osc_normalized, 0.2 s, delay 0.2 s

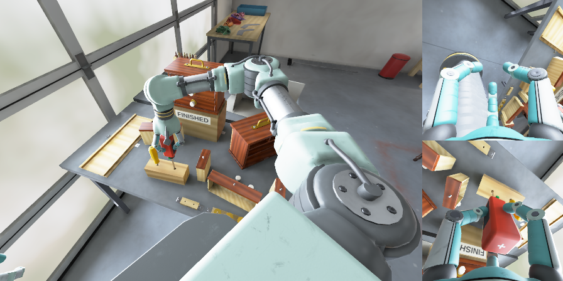R 518 -209 1017, 3 4 -100, 85 53 5, 36, tips 0 -18 145, 26 15 146, -26 14 145. L 405 269 1050, 28 -14 -95, 95 -8 29, 43, tips 0 30 147, 26 -15 147, -26 -15 147. Base. Head -40 47. Camera 88 -51 1511, 52 -44 -73, -64 -77 0

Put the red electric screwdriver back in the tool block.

[0.000, -0.006, -0.143, 0.000, 0.000, 0.000, 0.71, 0.000, 0.000, 0.000, 0.000, 0.000, 0.000, 0.000, 0.000, 0.000, 0.000, 0.000, 0.000, 0.000, 0.000, 0.000, 0.39, 0.000, 0.000, 0.000, 0.000, 0.000, 0.000, 0.000, 0.000, 0.000, 0.000, 0.000, 0.000, 0.000, 0.000]
